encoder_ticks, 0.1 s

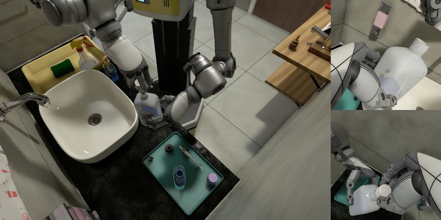R joints 114 37 -99 96 -76 36 -158, 534 129 409, 0 1 -100, 51 86 0, 20, tips 16 32 134, 26 69 135, 7 69 135, -11 47 60. L joints 4 15 -2 135 46 -73 53, 539 149 263, 9 -86 -51, -100 -10 0, 51, tips 13 -15 134, 25 -82 136, 6 -83 136, -11 -83 131. Torso joints 770. Base. Camera 844 350 856, -47 -22 -85, -36 93 -4
3350,2471,926,3138,1181,2455,253,20,16,32,134,26,69,135,7,69,135,-11,47,60,2099,2224,2028,3581,2571,1213,2653,51,13,-15,134,25,-82,136,6,-83,136,-11,-83,131,770,0,0,2048

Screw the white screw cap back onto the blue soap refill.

3350,2471,926,3138,1181,2454,254,5,15,60,124,24,54,130,6,56,130,-11,46,60,2088,2208,2026,3583,2581,1232,2649,36,17,-56,123,23,-60,131,6,-69,133,-11,-78,131,770,0,0,2048
